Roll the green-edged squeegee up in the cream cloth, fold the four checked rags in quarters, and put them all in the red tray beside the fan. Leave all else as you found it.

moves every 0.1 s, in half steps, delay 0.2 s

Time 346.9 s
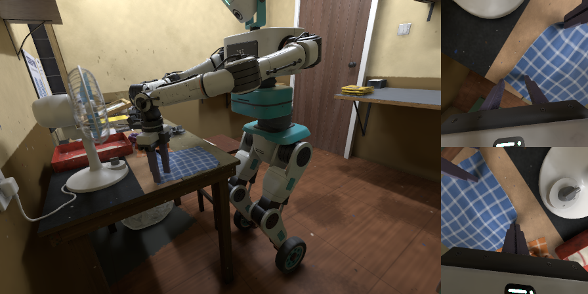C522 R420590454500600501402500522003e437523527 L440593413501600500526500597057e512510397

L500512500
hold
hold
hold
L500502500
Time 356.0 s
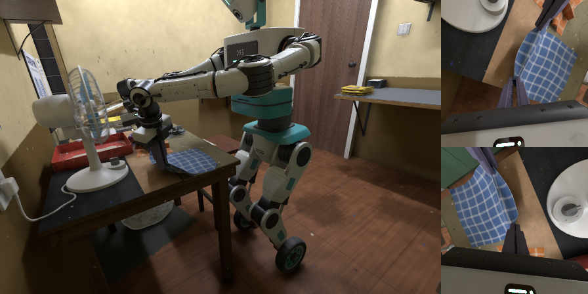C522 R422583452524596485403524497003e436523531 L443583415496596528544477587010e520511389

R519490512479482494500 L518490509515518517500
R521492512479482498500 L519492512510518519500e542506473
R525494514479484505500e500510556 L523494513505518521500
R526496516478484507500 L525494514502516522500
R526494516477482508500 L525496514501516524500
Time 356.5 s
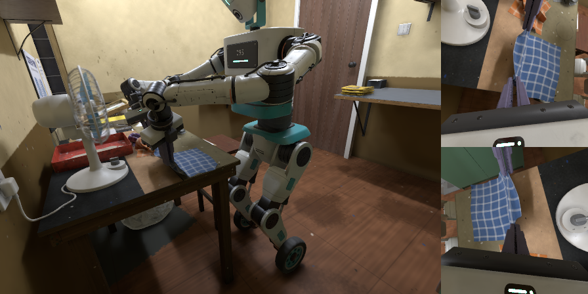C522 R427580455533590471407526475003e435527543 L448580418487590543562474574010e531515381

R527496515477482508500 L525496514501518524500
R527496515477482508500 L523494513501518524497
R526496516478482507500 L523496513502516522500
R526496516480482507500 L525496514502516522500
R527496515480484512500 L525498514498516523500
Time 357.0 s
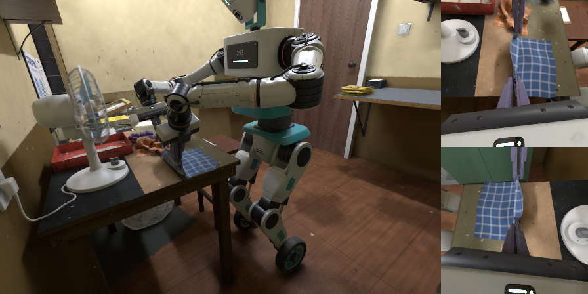C522 R434579459532585457411511456003e437530558 L454578421474584547578490562010e546518375

R528500515483484517500 L525502514492516521500
R528502517488486521500 L525502514486516518497
R526504516489486522500 L525504512484514520500
R526506516489486522500 L527506515484514520500
R526504516491486524500 L527506515484514520500
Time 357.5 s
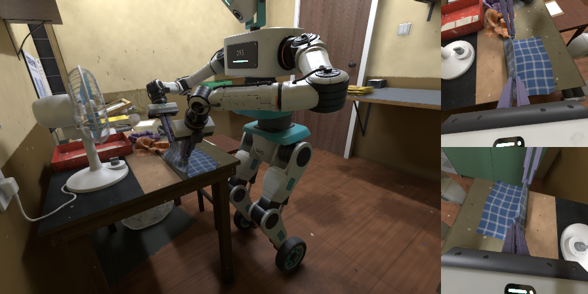C522 R442578463527581448418491443003e441532571 L461578425464581547587510549009e557519373

R528504517491486524500 L525504514482514519500
R528504515491486524500 L525504514483514517497
R525506514493486523500 L523506513482514514500
R523510513497484525500 L521510512478514513500
R521514512499484525500 L519512512477514510500
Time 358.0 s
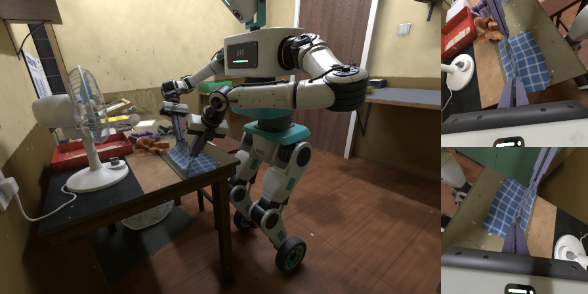C522 R449579468516581443431468435003e445531581 L468579429455580539588533534008e567519371

R519514512501486526500 L517514511477514510500
R519514512501486526500 L518516509477514510500
R520512510501488524500 L518514509477512508497e500500500
R516510508501490520500 L512510507483510506500
R509506505501492513500 L507506505488508504500
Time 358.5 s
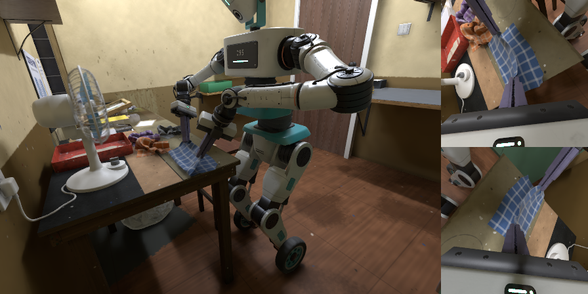C522 R455583471504583444451452427003e447531584 L473583432450582528587548513004e569520371

R505504504502496507500 L506504502493504502504
R502502501
hold
hold
hold
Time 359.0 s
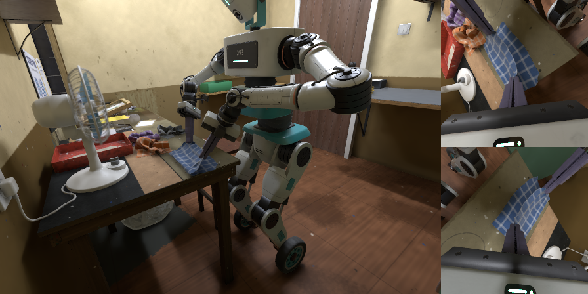C522 R458584472498583445461448424003e448532584 L476584433449583522585552503003e569520372

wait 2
R504508501502496507500 L505508504493504502500
R507518505505490515500 L510518506484510502500
R510520506506488517500 L514522508482512502500
R511520504507488516500 L515522506482510502500
R510520506507488516500 L512520507482510502500
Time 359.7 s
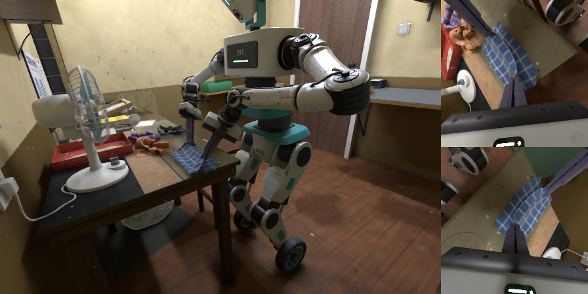C522 R458586473495584446466448422003e448533583 L477586434448584519585553497003e568521372

R509518505507490516500 L512518507483510500500
R506512502505494510500 L507512503489506500500
hold
hold
hold
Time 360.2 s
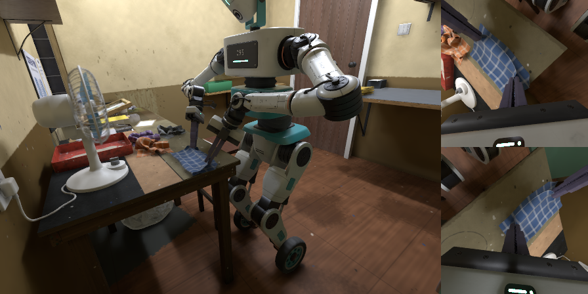C522 R461591474489586450481449416003e449537580 L480591435449585511583552482003e565524373

R504500501 L502500501
R507500503 L504500500
R509500504 L506500500498502499500
R507500503 L506500502
R506500502 L504500501500500500500
hold
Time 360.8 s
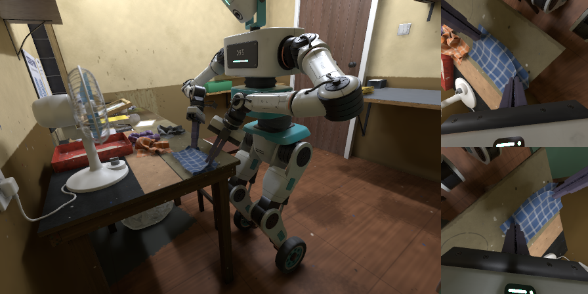C522 R462591475489586450481449416003e449537580 L481591435449585511583552482003e566524373

hold
hold
R500500500500500500514 L500500500500500500513
hold
hold
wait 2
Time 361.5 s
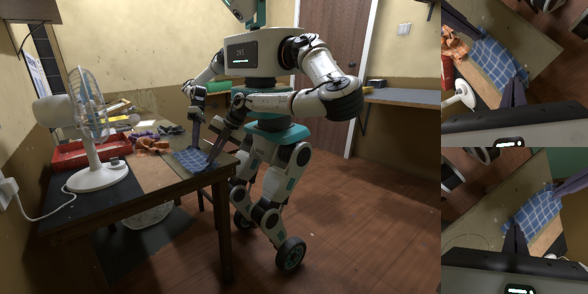C522 R463591475489586450481449416004e449537580 L481591435449585511583552482007e566524373

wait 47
R501500503 L504500500
R501500509 L511500498
R502500516 L521500495
R504500523 L528500494
R508498524 L530500494
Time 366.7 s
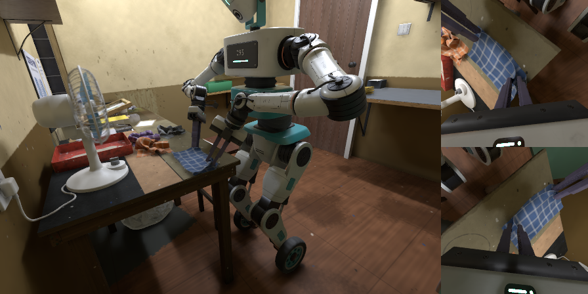C522 R463591476489586450481449416017e449537581 L483591435449585511583552482016e567524373

R507498526 L531500493
R505500526 L533498493
R505498526 L533496493501500498500
R503494520503502499500 L533486493501498496500
R501494509503502497500 L524478494502496494500
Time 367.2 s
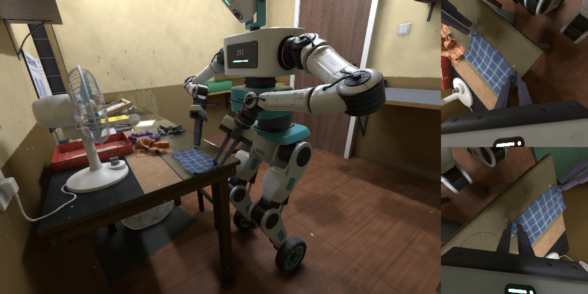C522 R465591483489586450481449416017e451533588 L491590433449585511583552482016e576522372

R499496502 L510484495
L503494499501498498500
hold
hold
hold
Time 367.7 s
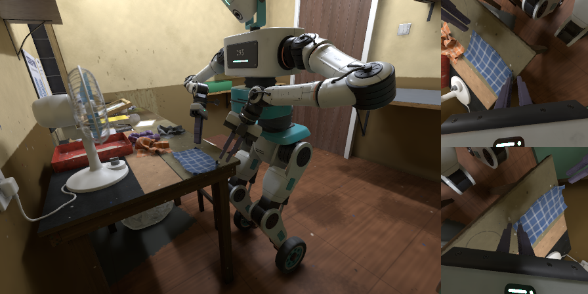C522 R465590485489587451479450416017e451531590 L496587432451587511585550484016e581518371

R495490496505506498529 L500498494501498498500
R488478491511514494500 L501494487502496494500
R484466487515520489500 L500492483503494493500
R480456484518522486500 L501490481503492493500
R481454482521524485500 L500490478504492491500
R486460482518526486500 L500490478504492491500
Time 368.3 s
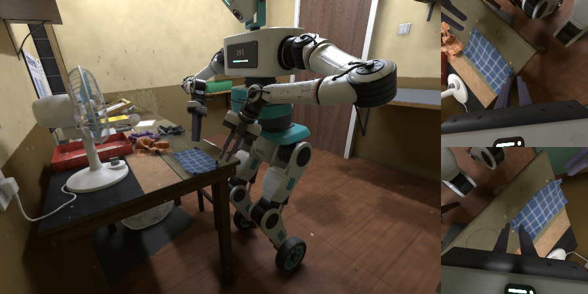C522 R463585483489590459469457415035e447533583 L496586430454588511587547487016e581517371

R493474478513530488500 L500488478504492491500
R499488474508534490500 L502488479504492491500
R502494473505534491500 L502488477504492491500
R502494473505534493500e494506448 L502490477504490491500
R502494473505534493500e489494451 L500488478505490493500
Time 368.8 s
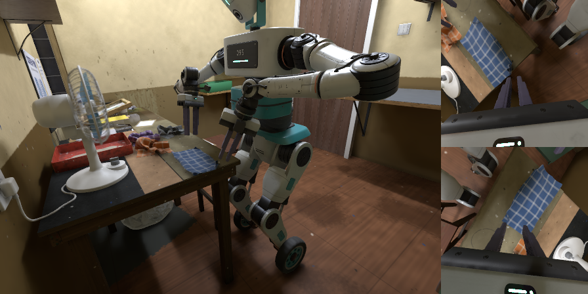C522 R460577478493596474443475422046e441535562 L496583424461591510592540496016e581513370

R502496473503534493500e488484454 L500490478505492493500
R504494472504534491500e487480456 L502490479504492491500
R504494474505536491500e487476456 L505490481504490491500
R502494473505536491500e488474459 L508490479503490493500
R502494473503534493500e491474462 L509490478504490495500
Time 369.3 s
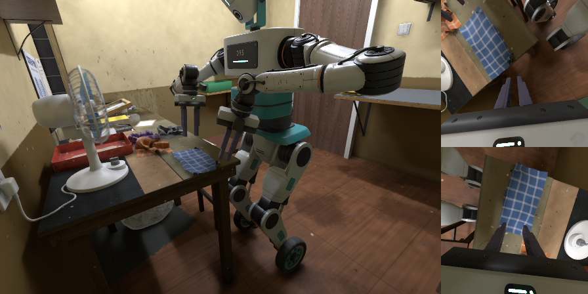C522 R460575470493598481419483444046e438533549 L496580418467594511595532505016e581510370

R504494474503534493500e493474463 L508492479504490495500
R504494472505534491500e494474461 L508492479503490493500
R503494471505534491500e497480463 L509492478503490493500
R504494472504534491500e500484466 L511492478504488495500
R508498473502534494500e500482468 L510492480504488495500
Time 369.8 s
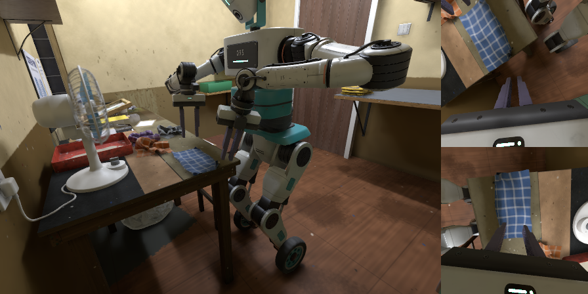C522 R461573463495599488404492474046e435526537 L498577412472595511595526516016e583508370

R511502472501536496500e505490465 L508492479503490493500
R512504470501536496500 L508492479503490493500
R514506469503536497500 L508492479502490494500
R516508470503534499500e511496461 L511492478502490494500
R514508469501534498500e507484466 L511490478505488493500
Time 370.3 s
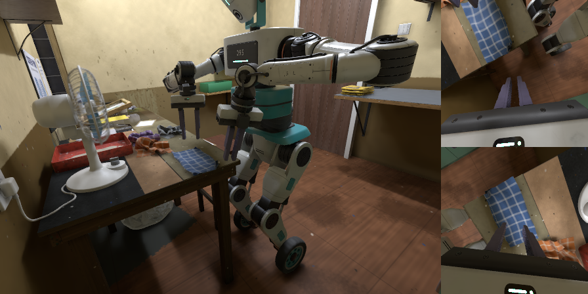C522 R463573455497600492400498507046e436523527 L501575407477597512595519526016e586506370

R512506468501536498500e509488467 L508490479505488493500
R513506471501536496500 L508492479503490493500
R514506469501536496500 L511494478503490493500
R514506469501536498500 L510492480504490495500
R516506470503536499500 L509490478504490495500
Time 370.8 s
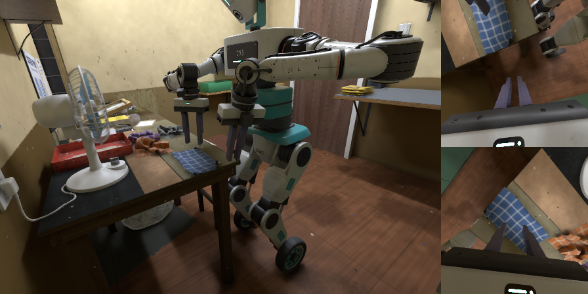C522 R467575446497600495408500540046e440521517 L503573401482597513592512536016e588505370

R513506471503534499500 L508490479503490493500
R514508469501534498500 L508492479503488493500
R514508469501536498500 L508492479502488494500
R514506469501536496500 L511492478502490494500
R513506471501534498500 L510492480505490493500
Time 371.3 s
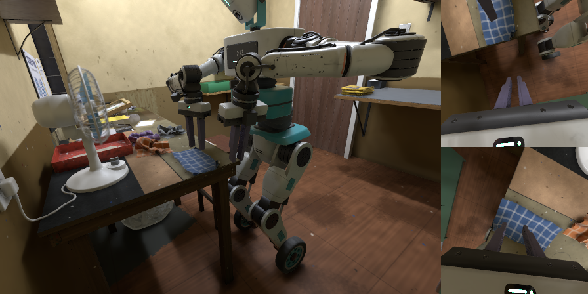C522 R471577438498600498427500569046e445523508 L506570395486598515589506546016e589504370

R511506476501526498500 L506494485504492495500
R508504484501518498500 L504496489501496496500
R505502493500510500500
R501500498
hold
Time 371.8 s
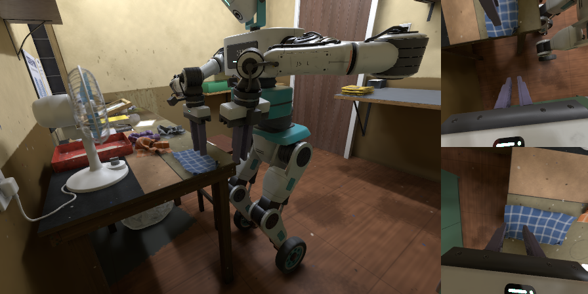C522 R474579431500600500449500586046e451524501 L508568390490598517585500553016e590503370

L500500500
hold
L500500500500498500500
hold
L500500500500500500500
R500502500
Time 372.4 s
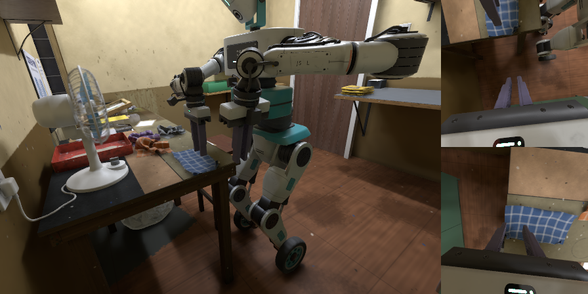C522 R474579431500600500450500587046e451524501 L508568390490598517584500554016e590503370

R500512500
R502526501
R503538499500498500500
R501546498
R500544500
R500536500
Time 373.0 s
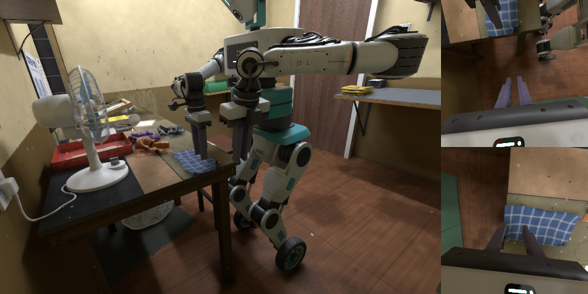C522 R475584430500600500450500587046e452527501 L508568390490598517584500554016e590503370

R502528501
R500522500
R500516500e499500502
R500510500
R500504500
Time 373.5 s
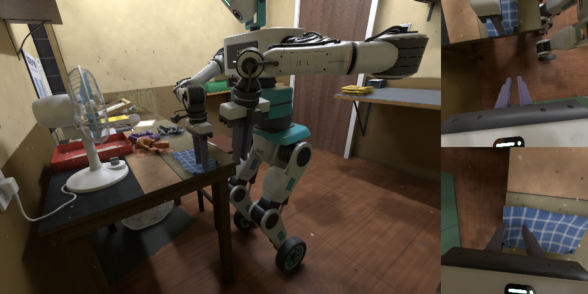C522 R475593430500600500450500586046e454531502 L508568390490598517584500554016e590503370

hold
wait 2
R500502500
R500504500
R500504500
R500506500
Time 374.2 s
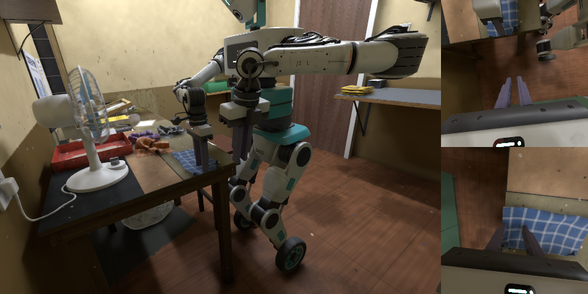C522 R475595430500600500450500586046e453531502 L508568390490598517584500554016e590503370

R500508500
hold
hold
R500508500500500500496
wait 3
R499508502502500501496
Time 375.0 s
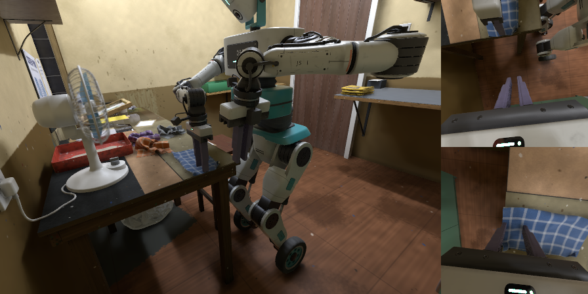C522 R475595430500600499449501586045e453531503 L508568390490598516584500554016e590503370

R499508502
R499508502502500501496
hold
R499508502502500501496
hold
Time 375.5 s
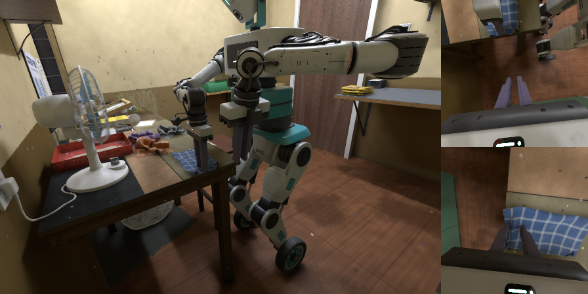C522 R475595430500600499449500586034e454531502 L508568390490598517584500554016e590503370

R499508502500500500496
hold
R499508504502500501496
hold
R499510502503500499496
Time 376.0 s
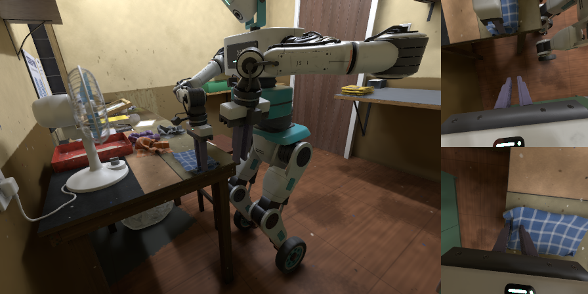C522 R475595430500600499449501586026e453531503 L508568390490598517584500554016e590503370

hold
R499510502502500501496
hold
R499510504500500500496
hold
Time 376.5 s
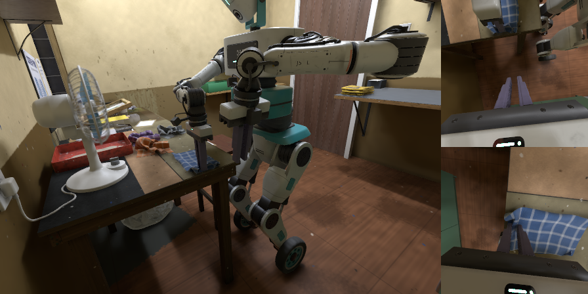C522 R475595430500600500449500586016e454531502 L508568390490598516584500554016e590503370

R499510502502500501497
hold
R499510502500500500497
hold
R499508502
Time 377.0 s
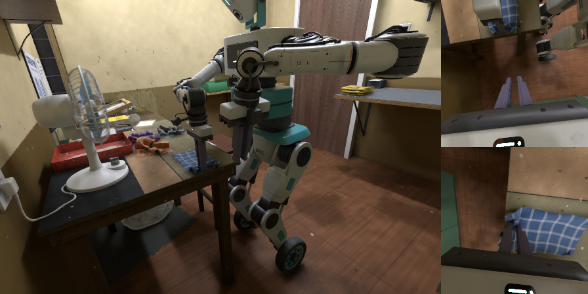C522 R475595430500600500449500586012e454531502 L508568390490598516584500554016e590503370

hold
R499508502502500501497
hold
R499508502501500498497
hold
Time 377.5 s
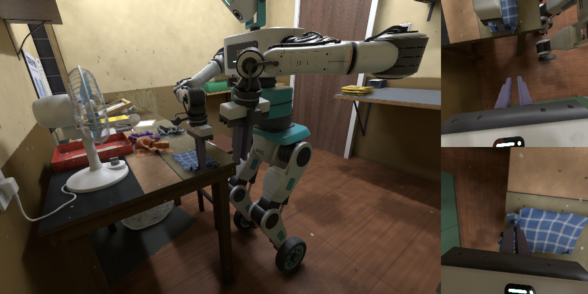C522 R475595430499600500449500586005e454531502 L508568390490598517584500554016e590503370

hold
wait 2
R499508502502502501505
hold
hold
R499508502500500500505
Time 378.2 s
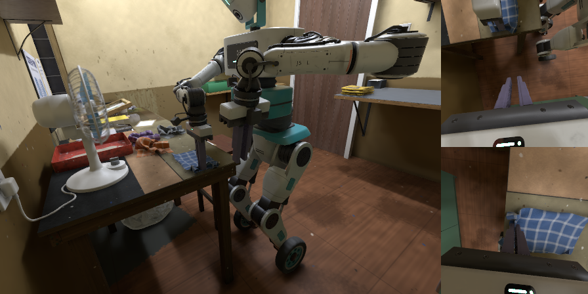C522 R475595430500600500450500586004e454531502 L508568390490598516584500554016e590503370

hold
hold
R499500504496500499500
R498488506491500495500
R495472507487500491500
R495462509485500490500
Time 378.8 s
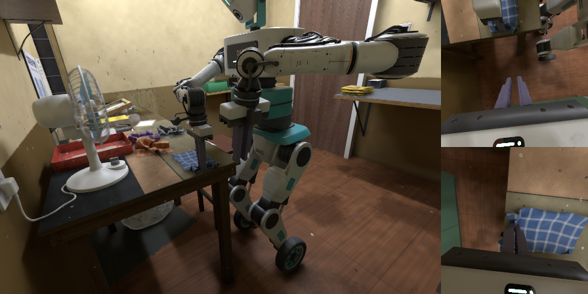C522 R475595430500600498449502586004e453531503 L508568390490598517584500554016e590503370

R493464512481502488500
R492468516480502486500
R488470519478500485500
R488470521475500486500
R486474525475500486500
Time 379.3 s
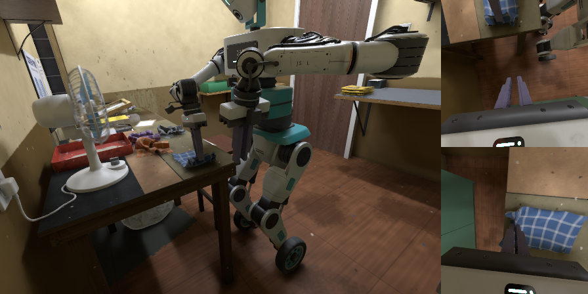C522 R473586433510598482451521585004e445533517 L508568390490598517584500554016e590503370

R485482528478500485500
R482490530479500488500
R482494530479500488500
R481496531479498488500
R481500531481498488500
